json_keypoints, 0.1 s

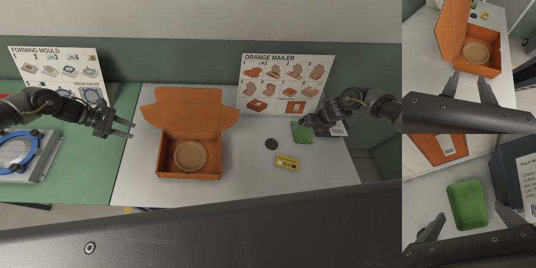R 502 -562 64, 20 -4 -98, -20 -98 0, 107. L 512 224 183, -8 -76 -64, -99 11 0, 40. Base. Head -7 60. Camera 116 -8 791, 49 -6 -87, -12 -99 0
{"right": {"points": [477.2, -556.6, 181.1, 514.5, -499.8, 63.6, 488.7, -624.0, 63.8]}, "left": {"points": [521.4, 315.8, 260.3, 482.0, 227.7, 183.0, 541.2, 221.3, 183.0]}, "base": [0.0, 0.0, 0.000], "head": [-0.120, 1.050]}

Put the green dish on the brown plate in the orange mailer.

{"right": {"points": [477.5, -555.6, 170.9, 515.1, -497.4, 53.4, 488.6, -624.5, 53.6]}, "left": {"points": [521.3, 315.4, 260.6, 482.0, 227.5, 183.0, 541.2, 221.2, 183.0]}, "head": [-0.122, 1.048]}
